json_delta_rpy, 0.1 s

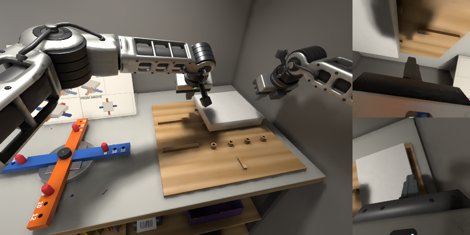R 693 -137 109, 53 21 -82, 37 -93 0, 0. L 633 110 110, 52 21 -82, -37 93 0, 0. Base. Head 15 38. Camera 124 22 408, 76 20 -61, 26 -97 0

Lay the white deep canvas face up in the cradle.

{"right": {"position": {"x": 3.0, "y": -5.0, "z": -0.8}, "rotation": {"roll": -0.1, "pitch": -0.2, "yaw": 1.0}}, "left": {"position": {"x": 5.6, "y": -2.9, "z": -0.9}, "rotation": {"roll": 0.0, "pitch": -0.2, "yaw": 1.2}}}
